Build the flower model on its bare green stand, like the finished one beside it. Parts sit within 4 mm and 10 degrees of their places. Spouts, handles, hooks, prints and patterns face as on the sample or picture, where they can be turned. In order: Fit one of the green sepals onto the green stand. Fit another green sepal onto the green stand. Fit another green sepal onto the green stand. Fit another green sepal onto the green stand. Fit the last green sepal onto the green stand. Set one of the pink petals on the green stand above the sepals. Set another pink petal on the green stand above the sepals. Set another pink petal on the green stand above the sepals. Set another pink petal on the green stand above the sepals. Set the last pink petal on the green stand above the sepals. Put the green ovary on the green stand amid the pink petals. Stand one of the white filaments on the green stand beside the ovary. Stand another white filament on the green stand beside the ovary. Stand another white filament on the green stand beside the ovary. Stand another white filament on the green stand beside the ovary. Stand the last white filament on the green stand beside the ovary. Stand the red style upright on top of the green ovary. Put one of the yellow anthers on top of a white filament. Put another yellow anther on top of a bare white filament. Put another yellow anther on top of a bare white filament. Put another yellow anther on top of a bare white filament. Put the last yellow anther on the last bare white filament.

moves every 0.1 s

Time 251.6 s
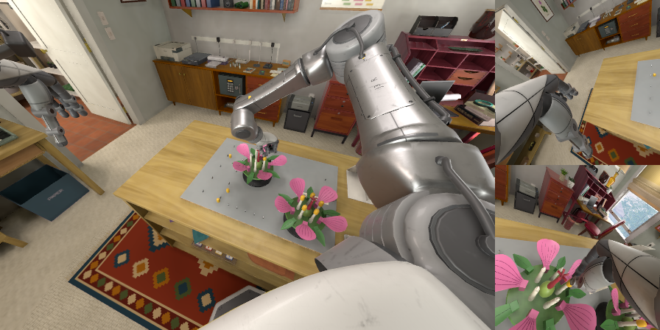C547 R521626385504600503588495547000t518546634i518558636m506547579r489543570e561522355 L402552332500600500541500409104t509510633i525388635m506387635r489387631e354535249 E475547

R503514500t500507498i501491497m500500497r500500497
R504517500t500506498r500501498
R503516500t500506498
Rt500506498
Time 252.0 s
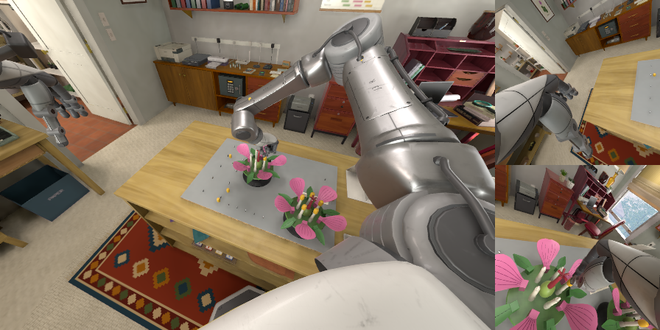C547 R522627386504600504588495547000t518548634i517560636m507547575r489544567e561523357 L401552333500600500541500409104t509510633i525388635m506387635r489387631e354535250 E475547

Rt500506498r500500501
hold
R504514499t500504499i501492498
R503507499t500501499i500497499r500500499
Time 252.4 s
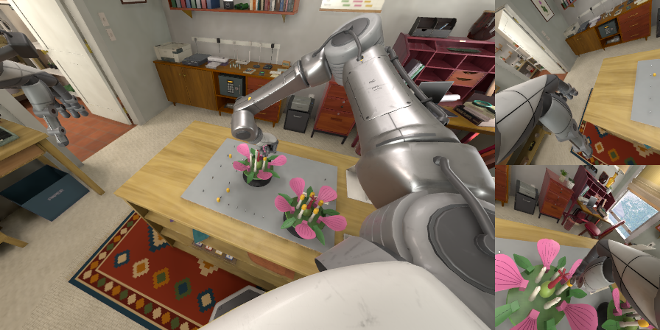C547 R522627386504600504588495547000t518548634i517560636m507547575r489544567e561523357 L402552333500600500541500409104t509510633i525388635m506387635r489387631e355535251 E475547

R502499499t500499500i500501500e497495499
R501491499e499491498
R501486498i500502500
R501488497t500496500i500502500m500500502r500500502
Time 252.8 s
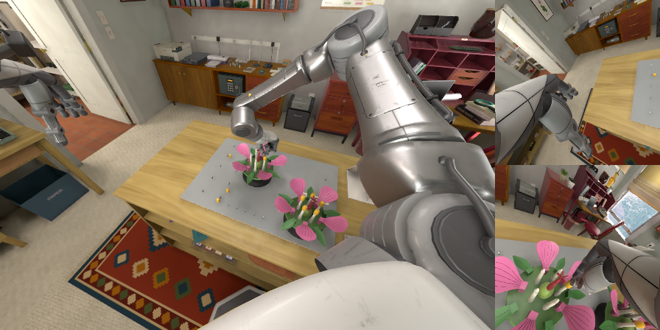C547 R522623384504600502588496548000t518546634i517561636m507547575r489544566e561520354 L402552332500600499541500409104t509510633i525388635m506387635r489387631e354535248 E475547

Rt499493500i500503499r500499503
Ri500502499m500500502r500499504
Rm500500502
Rm500500502
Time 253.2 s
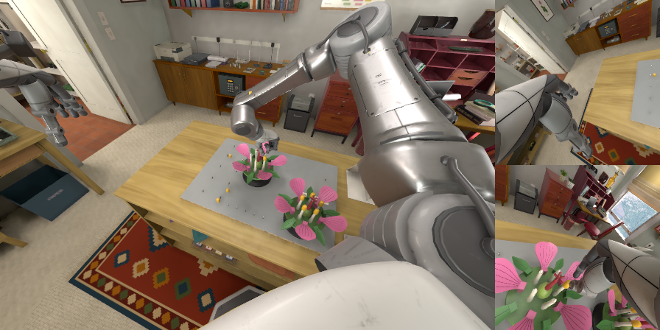C547 R522622385504600502588496547000t517540634i517563635m507547578r489543570e561519354 L402552332500600500541500409104t509510633i525388635m506387635r489387631e354535249 E475547

Rm500500502r500500501
hold
R501500499
Ri500499500
